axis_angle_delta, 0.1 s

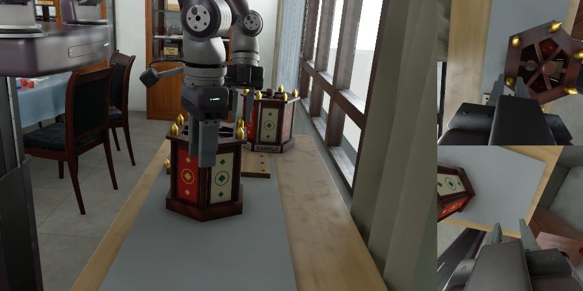R 433 -282 231, 0 0 -100, 44 -90 0, 40. L 494 24 218, 0 -33 -94, -100 0 1, 26. Base. Camera 497 -927 471, -5 94 -32, 100 7 4

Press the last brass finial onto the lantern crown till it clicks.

right position: 0.0 0.0 0.0
left position: -1.1 1.0 1.5; rotation: 0.95 0.20 0.24 2.1
base: 0.0 0.0 0.0
